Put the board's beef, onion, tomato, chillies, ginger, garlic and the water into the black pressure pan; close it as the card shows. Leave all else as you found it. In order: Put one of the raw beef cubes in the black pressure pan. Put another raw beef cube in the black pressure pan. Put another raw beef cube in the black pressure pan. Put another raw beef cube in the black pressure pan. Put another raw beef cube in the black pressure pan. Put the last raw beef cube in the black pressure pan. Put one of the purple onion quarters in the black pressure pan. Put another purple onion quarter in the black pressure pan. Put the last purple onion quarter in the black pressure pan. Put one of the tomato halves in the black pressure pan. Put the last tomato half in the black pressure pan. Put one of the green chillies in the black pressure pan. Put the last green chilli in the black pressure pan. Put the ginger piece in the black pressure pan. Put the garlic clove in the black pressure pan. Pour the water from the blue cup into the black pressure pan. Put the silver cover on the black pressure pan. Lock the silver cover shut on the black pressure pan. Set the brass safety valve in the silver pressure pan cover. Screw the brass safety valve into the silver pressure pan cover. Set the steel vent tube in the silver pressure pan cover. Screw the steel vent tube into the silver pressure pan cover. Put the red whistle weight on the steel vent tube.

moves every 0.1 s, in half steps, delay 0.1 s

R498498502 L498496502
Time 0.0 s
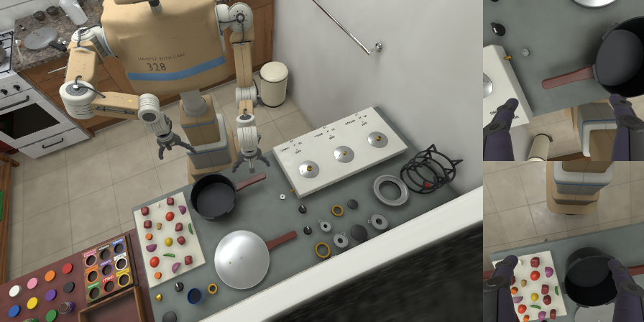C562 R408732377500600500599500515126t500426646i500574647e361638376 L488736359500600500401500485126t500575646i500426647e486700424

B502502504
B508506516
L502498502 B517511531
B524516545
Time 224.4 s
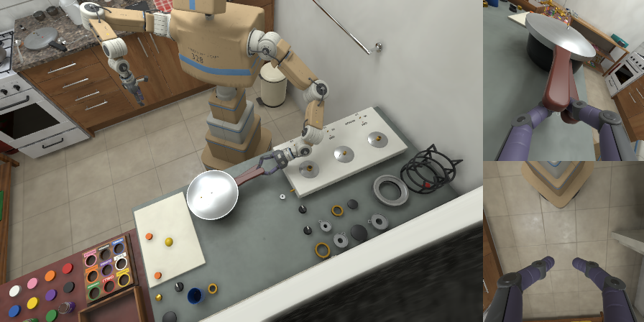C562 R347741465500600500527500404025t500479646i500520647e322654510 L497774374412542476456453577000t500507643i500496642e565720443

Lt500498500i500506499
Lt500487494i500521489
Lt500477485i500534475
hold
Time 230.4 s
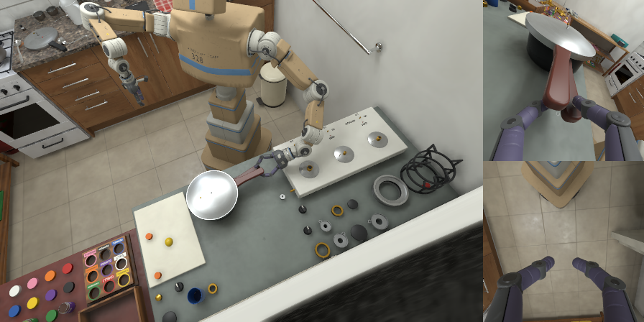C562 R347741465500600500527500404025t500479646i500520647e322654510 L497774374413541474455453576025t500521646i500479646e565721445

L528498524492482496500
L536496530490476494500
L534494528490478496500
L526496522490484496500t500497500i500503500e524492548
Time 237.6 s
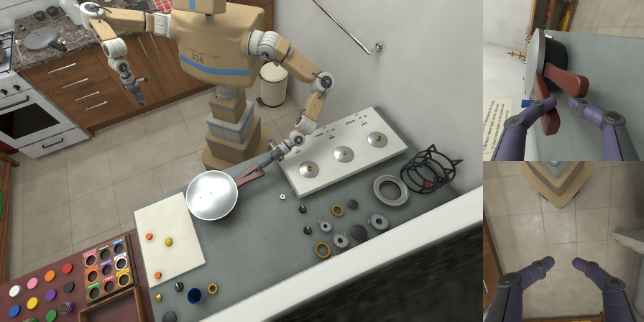C562 R347741465500600500527500404025t500479646i500520647e322654510 L496774374422542455520586546016t500516646i500484646e572718453

Lt500502501
Lt500503501i500500501
hold
Li500499501
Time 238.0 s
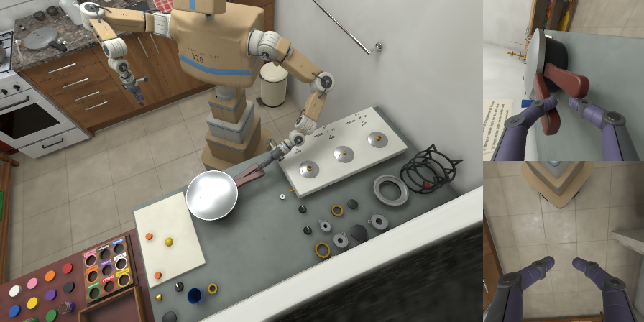C562 R347741465500600500527500404025t500479646i500520647e322654510 L496774374422542455520586546016t500517646i500484646e572718453

Lt500503500
hold
hold
Li500497501
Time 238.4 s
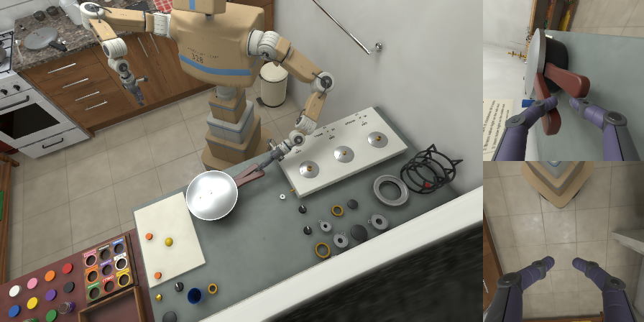C562 R347741465500600500527500404025t500479646i500520647e322654510 L496774374421542455520587546016t500517646i500485646e572719453

hold
hold
hold
Lt500503501i500496501
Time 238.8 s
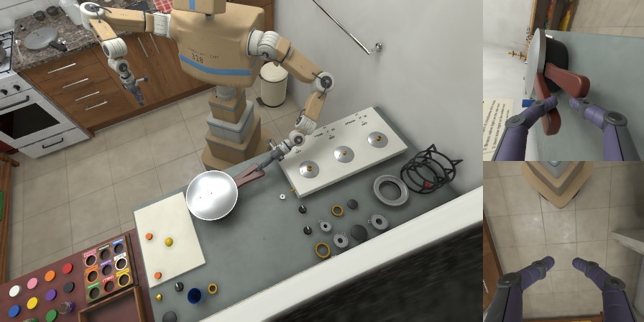C562 R347741465500600500527500404025t500479646i500520647e322654510 L496774374421542454520587546016t500517646i500485646e572719453

hold
hold
Li500496501
Li500495501
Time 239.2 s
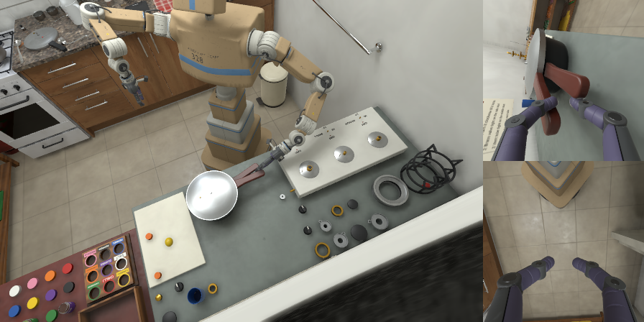C562 R347741465500600500527500404025t500479646i500520647e322654510 L496774374421542455520587546016t500517646i500484646e572719453

Lt500504501
hold
L500498502506498504500
L500498502508496506500
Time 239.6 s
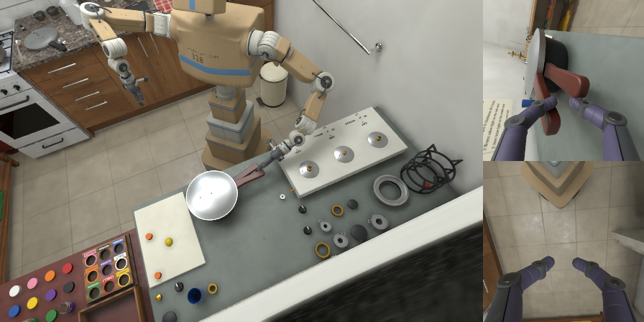C562 R347741465500600500527500404025t500479646i500520647e322654510 L496774374421542455520587546016t500517646i500484646e572719453

Lt500505502i500495502
L502498502508496504500i500494502
hold
hold
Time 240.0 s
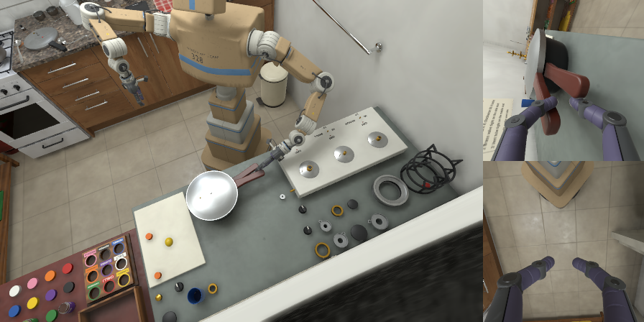C562 R347741465500600500527500404025t500479646i500520647e322654510 L496774374421542455519586547016t500517646i500484646e572719453

hold
hold
Lt500506501i500493501
hold
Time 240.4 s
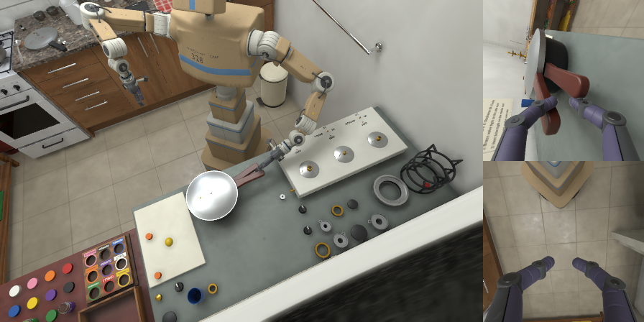C562 R347741465500600500527500404025t500479646i500520647e322654510 L496774374421542455520586546016t500517646i500484646e572719453

hold
Li500493502
hold
Lt500507502
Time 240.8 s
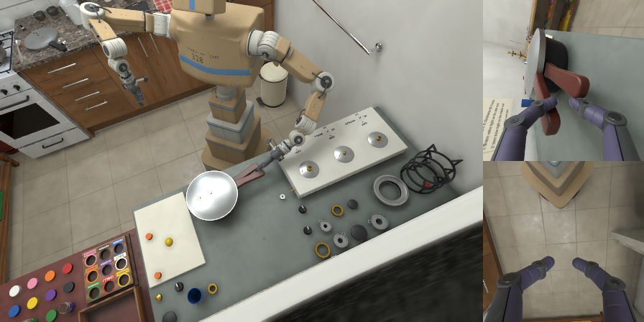C562 R347741465500600500527500404025t500479646i500520647e322654510 L496774374422542455520586546016t500517646i500484646e572719453

Li500492502
L500498502
hold
hold
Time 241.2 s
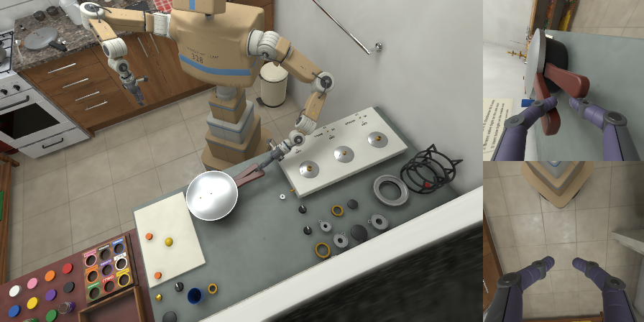C562 R347741465500600500527500404025t500479646i500520647e322654510 L496774374422542455519586547016t500517646i500484646e572719453

Lt500508502
Li500491503
hold
hold
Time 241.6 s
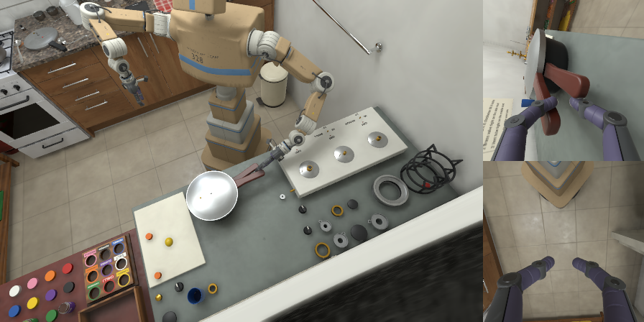C562 R347741465500600500527500404025t500479646i500520647e322654510 L496774374422542454519586546016t500517646i500484646e572719454

Lt500508503
Li500490503
hold
hold
